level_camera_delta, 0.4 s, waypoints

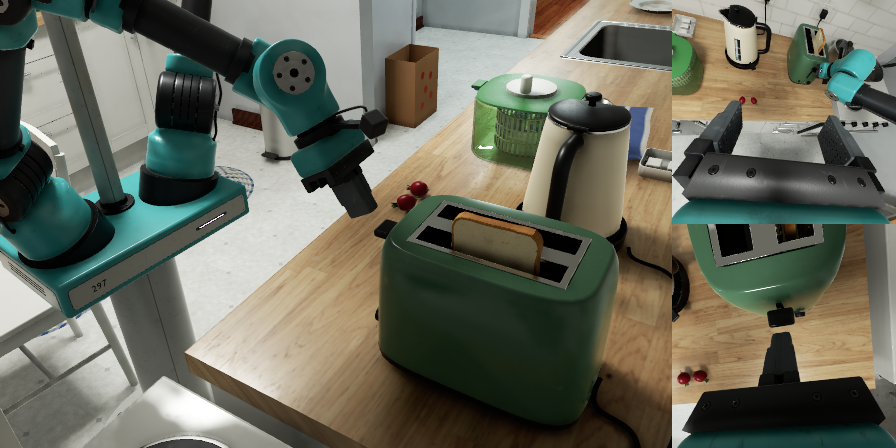R 8 413 674, 44 86 -28, -55 1 -83, 0. L -94 160 1054, 57 53 -62, -67 -13 -73, 94. Camera 596, -3 55 84, 100 6 0

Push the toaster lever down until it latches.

R519515489499500501501 L500500500
